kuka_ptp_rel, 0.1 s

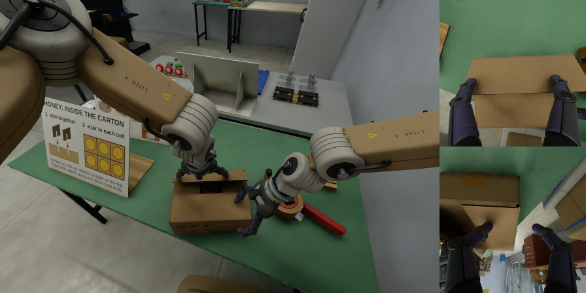R joints 99 13 -123 106 -30 3 -11, 321 -9 119, -7 47 -88, -98 -20 -2, 70, tips 0 -44 146, 0 43 147. L joints 113 -1 -127 107 -57 -7 -64, 413 117 152, 34 7 -94, 20 -98 0, 126, tips 0 75 146, 0 -75 146. Torso joints 518. Base. Camera 100 12 628, 68 11 -72, 16 -99 0

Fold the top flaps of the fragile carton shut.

R: PTP_REL {A1 -0.02, A2 -0.01, A3 -0.01, A4 -0.07, A5 0.01, A6 0.05, A7 -0.03}
R: GRIP(54.6)
L: PTP_REL {A1 -2.39, A2 0.35, A3 0.59, A4 -1.47, A5 -0.96, A6 -1.42, A7 -1.28}
